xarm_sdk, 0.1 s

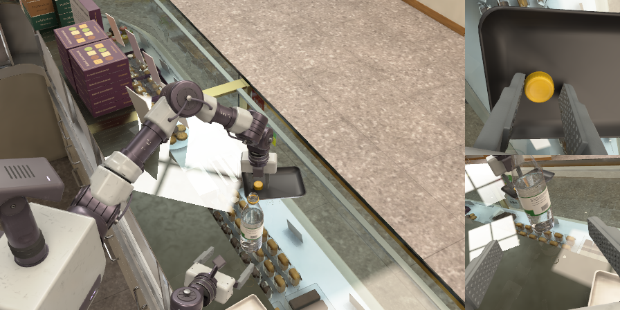R 408 254 133, 16 91 -37, 98 -17 0, 104. L 389 649 7, 4 5 -100, 98 18 5, 40. Camera 638 -494 1224, -21 70 -68, 96 29 0
right.set_servo_cartesian([408.4, 253.8, 133.2, 179.5, -68.2, 80.4])
right.set_gripper_position(850)
left.set_servo_cartesian([389.3, 649.2, 6.6, 177.1, -2.6, 100.6])
left.set_gripper_position(326)

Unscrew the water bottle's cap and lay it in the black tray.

right.set_servo_cartesian([408.5, 254.4, 133.1, 179.5, -68.1, 80.4])
left.set_servo_cartesian([388.8, 649.6, 21.9, 176.6, -2.6, 99.8])
left.set_gripper_position(653)
